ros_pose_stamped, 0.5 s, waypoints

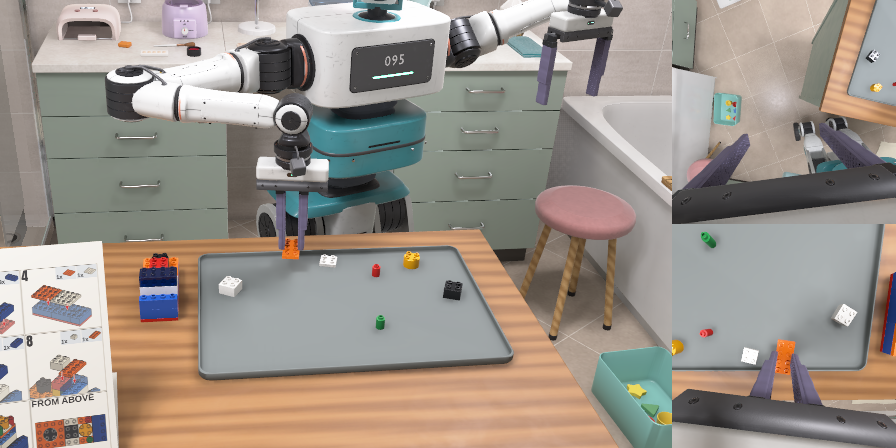R 306 -310 60, 0 0 -100, -50 -87 -1, 25. L 364 289 296, 0 0 -100, 0 -100 0, 128. Base. Camera 1511 -936 838, -75 45 -48, 49 87 5
right_pose: {position: {x: 0.3064, y: -0.3103, z: 0.0601}, orientation: {x: -0.967, y: 0.256, z: -0.002, w: 0.002}}
right_gripper: {position: 0.0245}
left_pose: {position: {x: 0.3640, y: 0.2885, z: 0.2963}, orientation: {x: 1.000, y: 0.000, z: 0.000, w: 0.000}}
left_gripper: {position: 0.1280}
base: {forward: 0.0000, left: 0.0000, turn_left: 0.000}

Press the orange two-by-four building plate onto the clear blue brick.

right_pose: {position: {x: 0.3122, y: -0.4161, z: 0.0977}, orientation: {x: -0.848, y: 0.531, z: 0.000, w: -0.001}}
right_gripper: {position: 0.0000}
left_pose: {position: {x: 0.3638, y: 0.2881, z: 0.2965}, orientation: {x: 1.000, y: 0.000, z: 0.000, w: 0.000}}
